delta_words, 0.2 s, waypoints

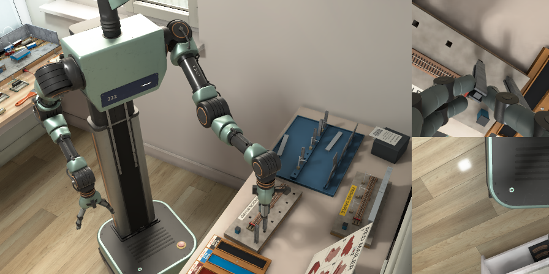R -518 1469 1265, 0 100 0, 81 0 58, 126, tips 0 -75 146, 12 74 147, -12 74 147. L 153 1234 1061, 1 100 1, -12 1 -99, 8, tips 0 10 145, 12 -12 145, -12 -19 147. Base. Camera 2139, -3 64 77, 100 4 0

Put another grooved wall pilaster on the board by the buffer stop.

R right 0 tipaway 0 L left 1 down 2 near 1 ccw 1 close 8t500495498i500507497m500500500 B500500500
